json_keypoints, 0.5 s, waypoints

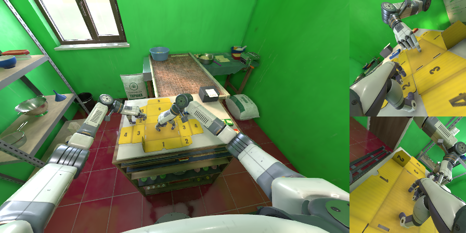R 557 -23 24, 1 0 -100, 0 100 0, 43, tips 15 7 118, 15 86 119, 6 44 74, -10 40 66, -21 39 60. L 647 133 18, 0 -25 -97, -1 97 -25, 31, tips 17 -14 108, 16 -77 108, 6 -44 74, -10 -40 67, -21 -39 60. Base. Head -9 46. Camera 124 -12 574, 69 -10 -72, -15 -99 0
{"right": {"points": [555.7, -22.6, 143.7, 557.4, -54.1, 23.7, 557.5, 8.6, 23.6], "thumb": [14.6, 7.0, 118.2], "index": [14.9, 85.6, 119.1], "middle": [6.0, 43.7, 74.5], "ring": [-9.9, 40.1, 66.4], "little": [-21.3, 39.3, 59.7]}, "left": {"points": [646.7, 163.9, 134.4, 646.8, 158.0, 11.9, 647.2, 108.9, 24.8], "thumb": [16.9, -14.4, 107.9], "index": [16.1, -76.8, 107.6], "middle": [6.1, -43.6, 74.3], "ring": [-9.9, -40.2, 66.5], "little": [-21.4, -39.2, 59.8]}, "base": [0.0, 0.0, 0.000], "head": [-0.149, 0.801]}

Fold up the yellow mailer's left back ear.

{"right": {"points": [557.5, -21.3, 125.2, 557.1, -54.1, 5.3, 557.4, 10.6, 5.1], "thumb": [17.5, 8.6, 118.3], "index": [13.9, 93.6, 120.1], "middle": [6.0, 43.8, 74.5], "ring": [-10.0, 40.1, 66.7], "little": [-21.1, 39.2, 60.2]}, "left": {"points": [649.0, 161.8, 158.7, 649.4, 135.1, 39.5, 649.7, 93.4, 57.5], "thumb": [15.5, -19.4, 104.7], "index": [15.5, -76.7, 107.7], "middle": [6.1, -43.5, 73.6], "ring": [-9.9, -40.2, 66.6], "little": [-21.2, -39.3, 59.8]}, "base": [0.0, -0.1, -0.001], "head": [-0.146, 0.801]}
